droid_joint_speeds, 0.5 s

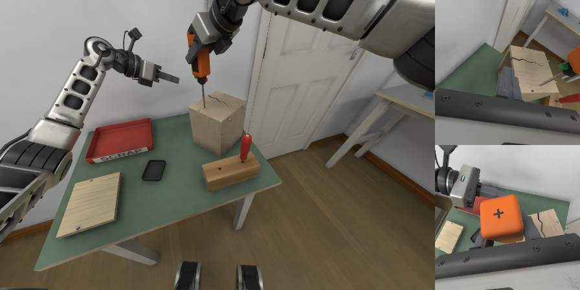R joints 106 13 -87 71 -85 54 11, 586 86 356, 46 58 -67, 78 -63 -1, 42. L joints 59 32 -26 74 -98 70 -25, 640 181 268, 52 -69 -49, -73 -66 16, 0. Torso joints 361. Base. Head 3 46. Camera 121 4 476, 70 3 -72, 5 -100 0

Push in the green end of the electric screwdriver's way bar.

[0.02, -0.31, -0.16, -0.94, -0.20, 0.01, 0.20, 0.71, 0.00, 0.00, 0.00, 0.00, 0.00, 0.00, 0.00, 1.00, 0.000, 0.000, 0.000, 0.000, 0.00, 0.00]
